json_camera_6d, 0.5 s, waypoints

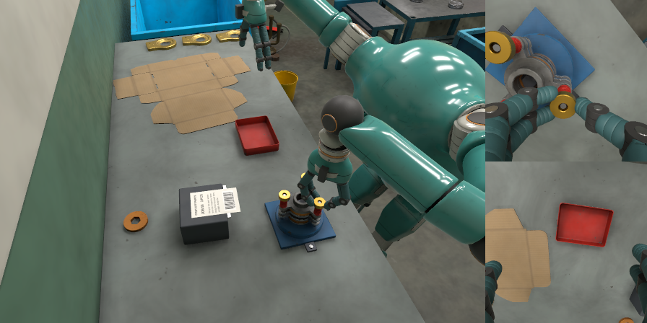R 28 -302 946, 1 72 70, 39 64 -66, 126, tips 0 -75 146, 12 74 147, -12 74 147. L 175 88 760, 1 72 70, 82 39 -41, 16, tips 0 16 144, 12 -16 146, -12 -18 146. Base. Camera 715, -1 -72 -70
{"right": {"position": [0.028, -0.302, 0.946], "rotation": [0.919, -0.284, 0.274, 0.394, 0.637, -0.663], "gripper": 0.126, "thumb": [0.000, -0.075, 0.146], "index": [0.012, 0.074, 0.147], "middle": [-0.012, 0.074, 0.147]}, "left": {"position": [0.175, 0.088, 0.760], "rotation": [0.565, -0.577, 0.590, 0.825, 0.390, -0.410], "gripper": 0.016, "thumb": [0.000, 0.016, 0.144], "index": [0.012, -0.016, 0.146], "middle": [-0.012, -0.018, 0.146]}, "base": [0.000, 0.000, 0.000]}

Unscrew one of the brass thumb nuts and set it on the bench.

{"right": {"position": [0.028, -0.302, 0.946], "rotation": [0.919, -0.285, 0.274, 0.395, 0.637, -0.662], "gripper": 0.126, "thumb": [0.000, -0.075, 0.146], "index": [0.012, 0.074, 0.147], "middle": [-0.012, 0.074, 0.147]}, "left": {"position": [0.175, 0.090, 0.757], "rotation": [0.254, -0.669, 0.699, 0.967, 0.170, -0.189], "gripper": 0.000, "thumb": [0.000, -0.009, 0.131], "index": [0.012, 0.004, 0.137], "middle": [-0.012, 0.005, 0.137]}, "base": [0.000, 0.000, 0.000]}
